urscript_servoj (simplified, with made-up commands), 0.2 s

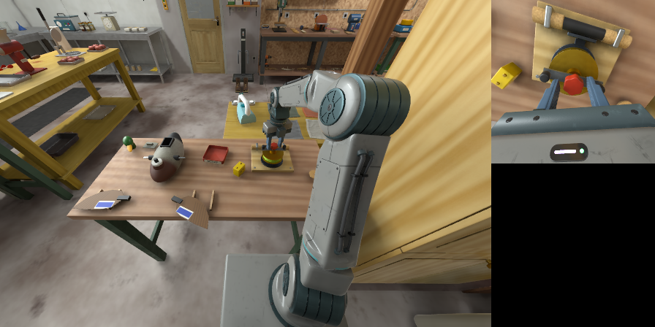R joints 13 25 21 94 -9 63 171, 584 29 116, 0 0 -100, 34 -94 0, 46. Torso joints 438. Camera 15 157 601, 68 0 -73, 1 -100 0
servoj([0.2223, 0.4348, 0.3592, 1.6362, -0.1652, 1.0924, 2.9774])
rq_move(149)
set_torso([0.438])

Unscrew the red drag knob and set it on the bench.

servoj([0.2198, 0.4373, 0.3582, 1.6339, -0.1674, 1.0942, 2.9799])
rq_move(255)
